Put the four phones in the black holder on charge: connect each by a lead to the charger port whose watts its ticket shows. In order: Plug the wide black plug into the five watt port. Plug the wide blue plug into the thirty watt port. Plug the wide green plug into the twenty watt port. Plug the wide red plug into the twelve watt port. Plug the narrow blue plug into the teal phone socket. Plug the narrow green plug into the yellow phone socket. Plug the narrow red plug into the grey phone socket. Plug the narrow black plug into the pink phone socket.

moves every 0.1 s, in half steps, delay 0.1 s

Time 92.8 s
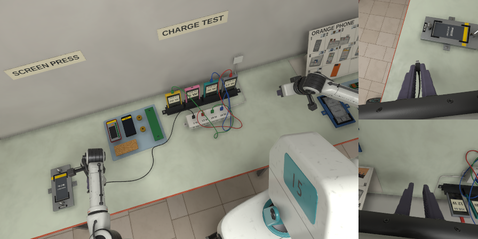C564 R598761407492590543402500480024e668704341 L383781307465590474439500579012e426719251

L591444568518478478500
L593450572519476477500e511482540
L595456576522474476500
L596460579526474477500
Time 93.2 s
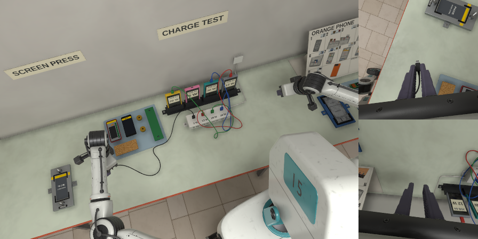C564 R598761407492590543402500480024e668704341 L403769323484597483427500568012e428715260

L595464581528472478500
L596466582529472479500
L597470585531472480500
L596472586535470481500e505510511
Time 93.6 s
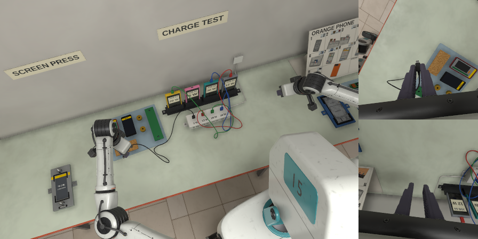C564 R598761407492590543402500480024e668704341 L424761341501600502414500551012e430715267

L595474588537470482500e504512505
L592474588537470485500
L591476590539468486500
L590478592540468489500
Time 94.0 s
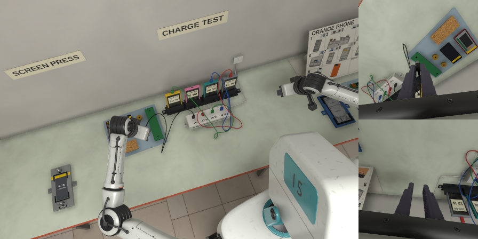C564 R598761407491590543402500480024e668704341 L445755360509595531404499530012e432718270

L588478591541468490500
L587480592543466494500
L584482593544464496500
L582484592544466499500
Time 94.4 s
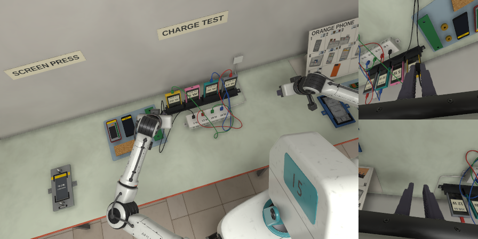C564 R598761407492590543402500480024e668704341 L464751381502580560400500504012e436725275

L580488592545466502500
L577490593544466506500
L575494591537472506500e582526572
L575500589525480506500e587510571
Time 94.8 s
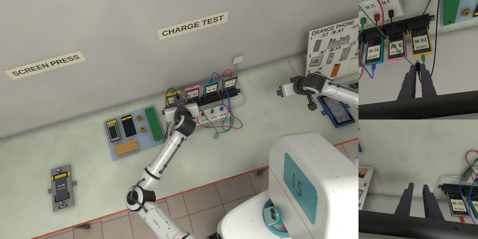C564 R598761407492590543402500480024e668704341 L482748401483557581402500480012e448733287

L562512580515488503500
L547524569
L527532553
L510534534
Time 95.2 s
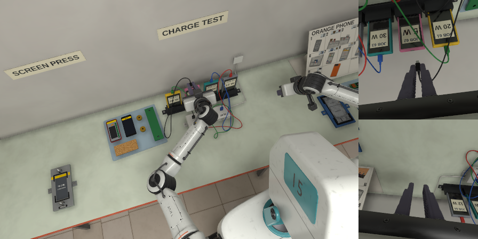C564 R598761407492590543402500480024e668704341 L495751418477549584404501473012e466734301

L499530516499500502500
hold
L496504502
hold
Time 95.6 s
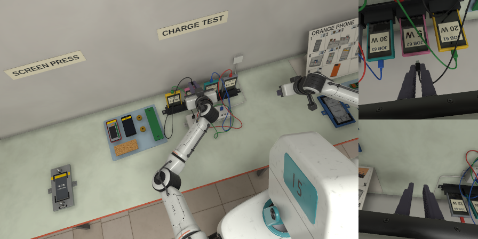C564 R598761407491590543402500480024e668704341 L496756421476548584404500473012e470735302

hold
hold
L500506500
L500514500503500500500
L500516500
